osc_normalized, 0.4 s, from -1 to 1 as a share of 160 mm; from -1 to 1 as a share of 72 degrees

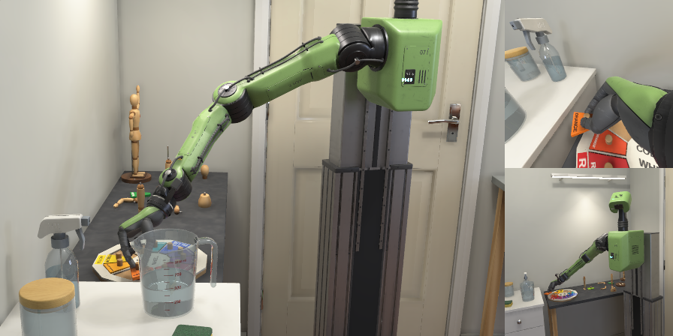R 289 -760 66, 66 -2 -75, -8 -100 -4, 2, tips 17 33 124, 16 57 125, 7 45 62, -10 43 56. Base. Camera 1623 -873 651, -93 26 -26, 27 96 2

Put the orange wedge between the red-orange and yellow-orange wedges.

[-0.076, -0.162, 0.026, -0.051, -0.003, -0.290, 1.00, 0.000, 0.000, 0.000, 0.000, 0.000, 0.000, 0.000, 0.000, 0.000, 0.000, 0.000, 0.000, 0.000, 0.000, 0.000]
